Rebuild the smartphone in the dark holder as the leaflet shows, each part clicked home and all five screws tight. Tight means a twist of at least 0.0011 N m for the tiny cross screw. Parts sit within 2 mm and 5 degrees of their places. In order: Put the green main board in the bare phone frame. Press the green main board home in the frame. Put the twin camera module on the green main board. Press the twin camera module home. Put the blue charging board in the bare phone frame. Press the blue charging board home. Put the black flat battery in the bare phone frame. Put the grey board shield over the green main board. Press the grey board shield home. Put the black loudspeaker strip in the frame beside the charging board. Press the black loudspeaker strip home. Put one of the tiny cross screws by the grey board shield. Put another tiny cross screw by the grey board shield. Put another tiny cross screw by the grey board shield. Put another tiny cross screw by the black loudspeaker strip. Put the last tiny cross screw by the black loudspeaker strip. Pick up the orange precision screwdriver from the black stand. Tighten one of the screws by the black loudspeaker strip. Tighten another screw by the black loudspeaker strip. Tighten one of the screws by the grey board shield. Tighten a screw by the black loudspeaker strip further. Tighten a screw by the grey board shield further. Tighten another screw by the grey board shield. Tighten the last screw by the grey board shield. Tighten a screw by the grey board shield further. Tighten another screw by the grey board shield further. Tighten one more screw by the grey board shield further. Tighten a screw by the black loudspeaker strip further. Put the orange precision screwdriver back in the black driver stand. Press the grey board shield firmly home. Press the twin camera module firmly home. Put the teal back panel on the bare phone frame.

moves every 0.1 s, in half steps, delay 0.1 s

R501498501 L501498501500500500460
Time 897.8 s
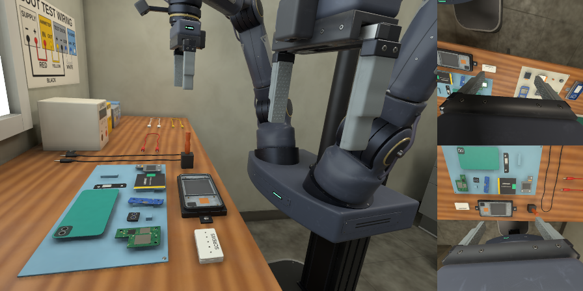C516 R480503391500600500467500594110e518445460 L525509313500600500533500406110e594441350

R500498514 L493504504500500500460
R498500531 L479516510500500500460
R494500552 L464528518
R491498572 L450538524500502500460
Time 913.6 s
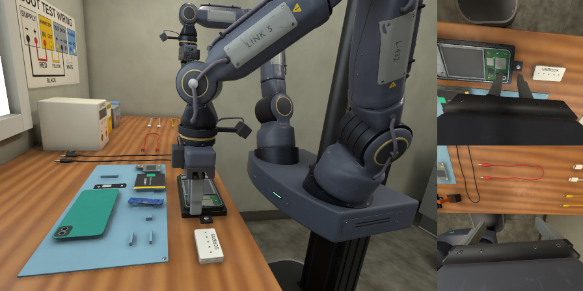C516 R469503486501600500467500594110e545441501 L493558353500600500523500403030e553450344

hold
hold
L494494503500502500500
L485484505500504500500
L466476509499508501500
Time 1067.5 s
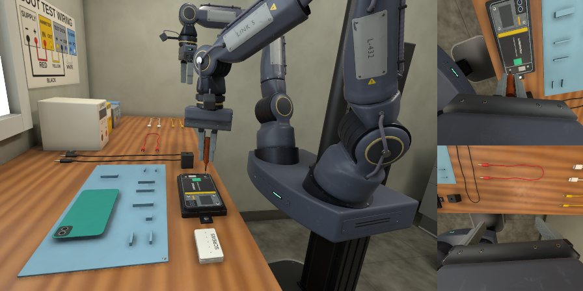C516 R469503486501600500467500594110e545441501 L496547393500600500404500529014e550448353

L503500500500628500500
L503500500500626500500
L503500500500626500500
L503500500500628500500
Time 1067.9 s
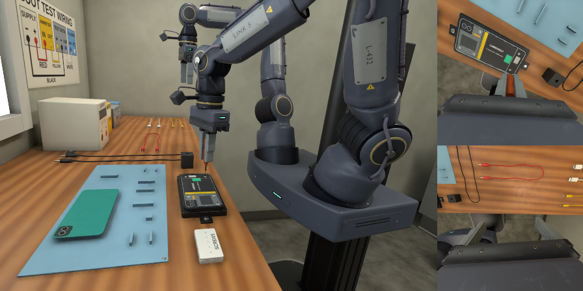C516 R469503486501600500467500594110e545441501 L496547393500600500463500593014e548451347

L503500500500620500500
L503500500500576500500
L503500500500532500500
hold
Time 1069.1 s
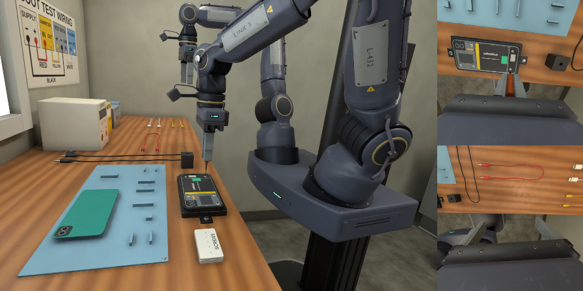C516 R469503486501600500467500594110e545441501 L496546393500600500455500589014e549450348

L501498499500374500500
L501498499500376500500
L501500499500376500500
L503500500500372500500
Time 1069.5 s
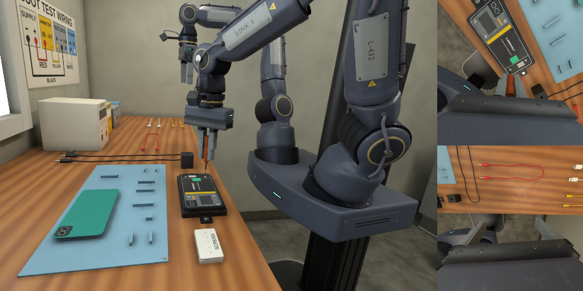C516 R469503486501600500467500594110e545441501 L496546392500600500402500521014e551447354

L503498500500372500500
L503498500500374500500
L501498499500374500500
L503498500500372500500
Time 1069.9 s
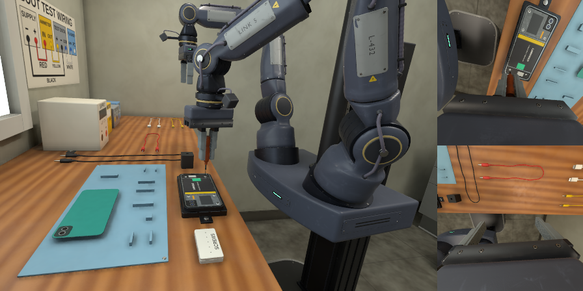C516 R469503486501600500467500594110e545441501 L496546392500600500423500437014e553445359

L503498500500374500500
L503500500500374500500e509490537
L503500500500374500500
L503498500500374500500
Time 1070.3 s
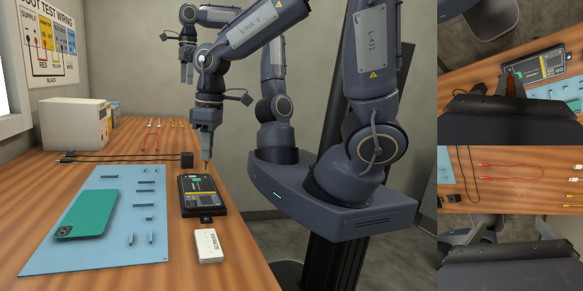C516 R469503486501600500467500594110e545441501 L496546393500600500502500400014e555443366

L503498500500376500500
L503500500500374500500
L501500501499372501500
L501498499499376501500
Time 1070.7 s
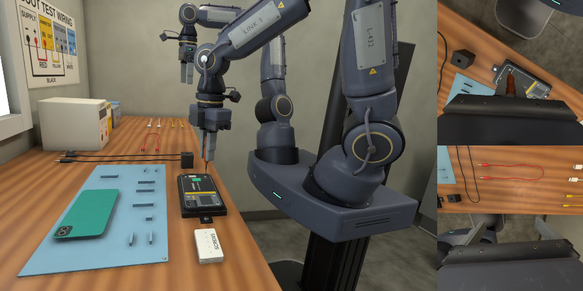C516 R469503486501600500467500594110e545441501 L496546393500600500579500439014e556441373

L501498499500376500500
L501498499501374501500
L501500499500374500500
L503498500500374500500
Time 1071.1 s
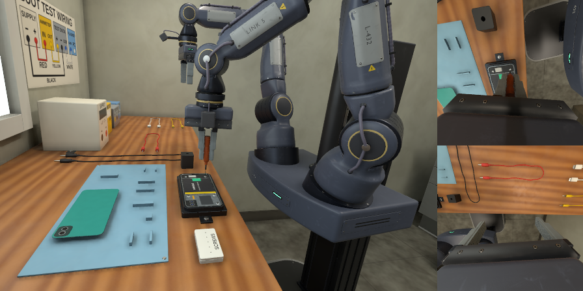C516 R469503486501600500467500594110e545441501 L496546393500600500597500523014e558441381

L501498501500374500500
L503500500499374501500
L501502499499382501500e504506559
L501500499500422500500
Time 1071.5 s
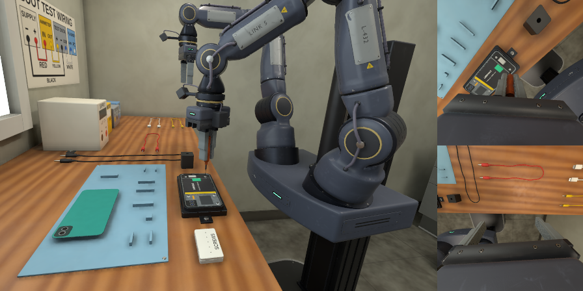C516 R469503486501600500467500594110e545441501 L496546393500600500544500590014e559441391

hold
L501498499500496500500
hold
hold
L504502499
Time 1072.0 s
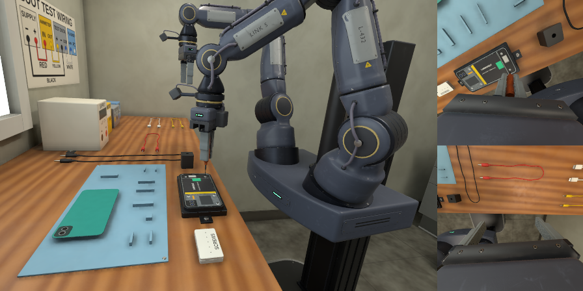C516 R469503486501600500467500594110e545441501 L495546393500600500532500595014e559442393

L504504499500508500500
L503504500500548500500
L503502500500594500500
L501500499501622501500
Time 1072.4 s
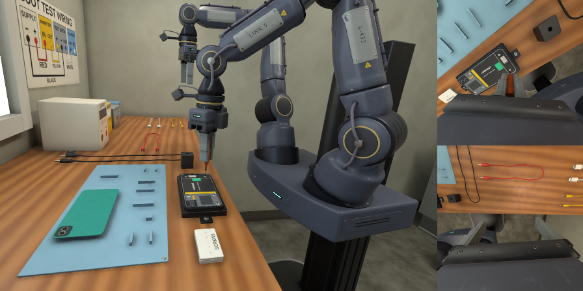C516 R469503486501600500467500594110e545441501 L496547393500600499561500579014e559441390

L501500499503624500500
L501500499500628500500
L503500500500628500500
L503500500500624500500
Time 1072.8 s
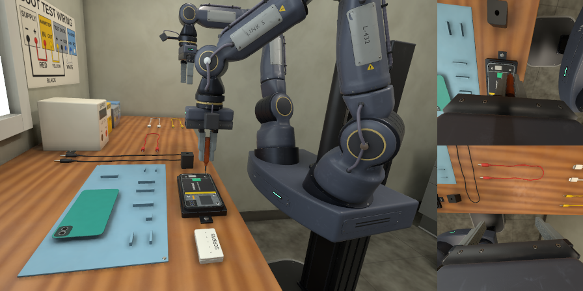C516 R469503486501600500467500594110e545441501 L496547393500600500600500503014e557441380

L504500499500628500500
L503500497500626500500
L501500499500626500500
L501500499500626500500
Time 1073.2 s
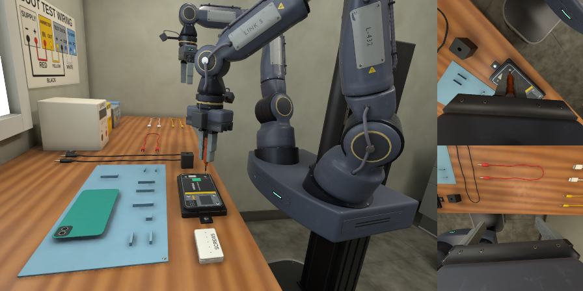C516 R469503486501600500467500594110e545441501 L496547393500600500565500424014e556442372

L501500499500628500500
L504500499500624500500
L503500500500624500500
L501500499500626500500
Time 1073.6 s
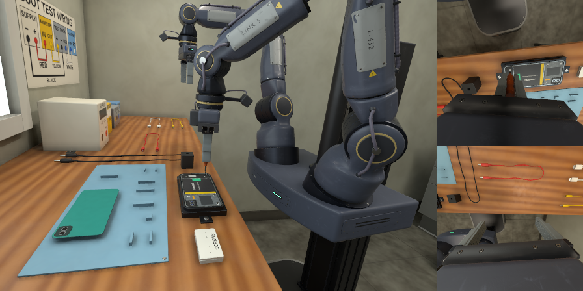C516 R469503486501600500467500594110e545441501 L496547393500600500481500402014e554443365

L501500499500626500500
L501500499500628500500
L503500500500626500500
L503500500500624500500
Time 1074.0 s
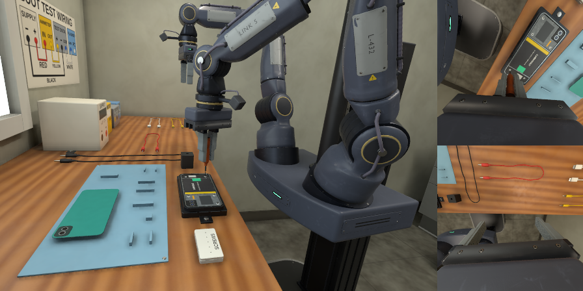C516 R469503486501600500467500594110e545441501 L496547392500600500411500454014e552445358

L503500500500626500500
L501500499499626501500
L500500500499626501500
L503500500500626500500
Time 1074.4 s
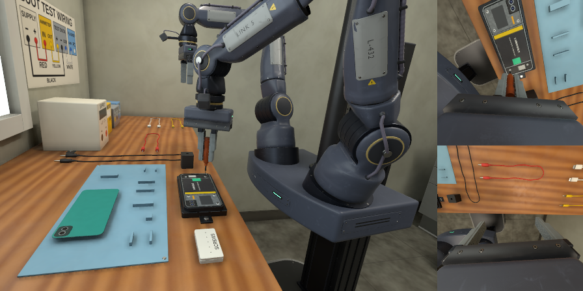C516 R469503486501600500467500594110e545441501 L496547393500600500409500541014e550448353

L503500500500626500500
L503500500500626500500e491514478
L503500500500628500500
L503500500500628500500
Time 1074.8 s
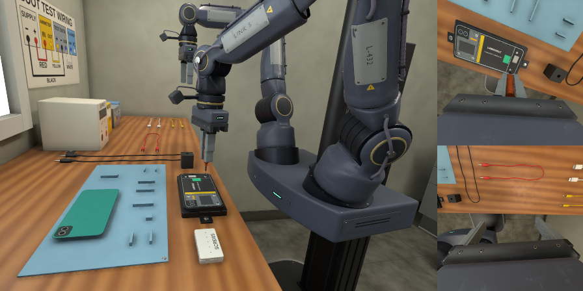C516 R469503486501600500467500594110e545441501 L496547393500600500473500596014e548451348

L500500500500620500500
L500500500500574500500
L501500499500528500500
L503500500
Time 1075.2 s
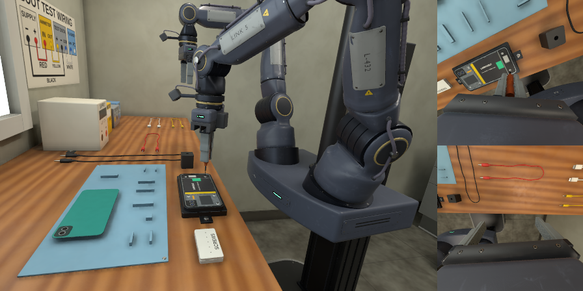C516 R469503486501600500467500594110e545441501 L495547393500600500530500596014e547454344

hold
L503500500500500500500
hold
L503496500
L503488500
L500482500500484500500
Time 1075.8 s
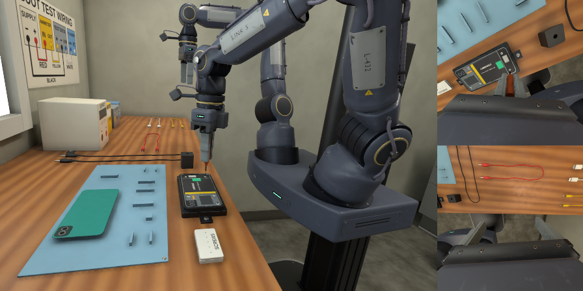C516 R469503486501600500467500594110e545441501 L496546393500600500530500595014e547454344

L499482499500458500500
L496486499500430500500
L496490499501408501500
L496494499500398500500
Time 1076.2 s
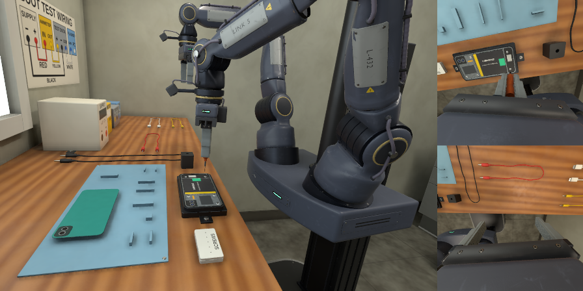C516 R469503486501600500467500594110e545441501 L495543393500600500486500599014e549451347

L496496499500396500500
L494496497500396500500
L494496497499394501500
L494496497500394500500
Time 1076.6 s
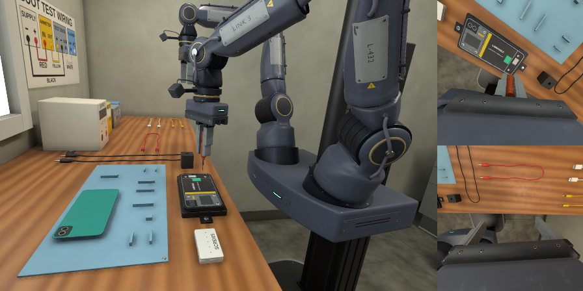C516 R469503486501600500467500594110e545441501 L493543392500600500422500563014e550449351

L494496497500396500500
L494498497500396500500
L496498499500394500500
L494498497500394500500
